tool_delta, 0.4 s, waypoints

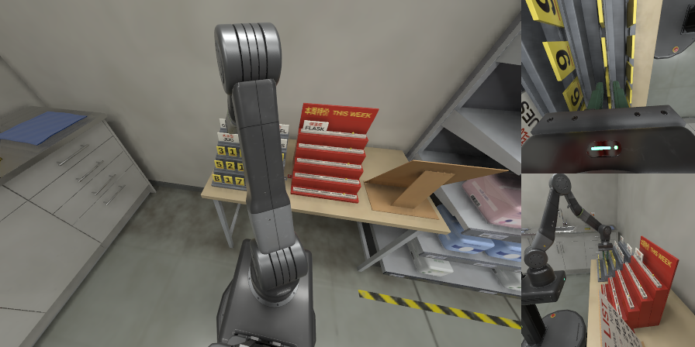R -35 577 604, 0 100 -1, -17 -1 -99, 18. Base. Camera 702, 0 73 68, 100 0 0

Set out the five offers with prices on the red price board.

R500500512501500500482 B500500500
